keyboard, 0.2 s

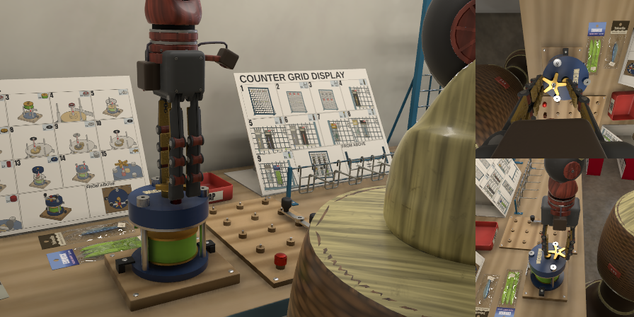R -85 216 650, 0 100 0, -51 -1 86, 52. Camera 385, 1 28 96, 100 -2 0

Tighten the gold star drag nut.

> d1 e23 x10
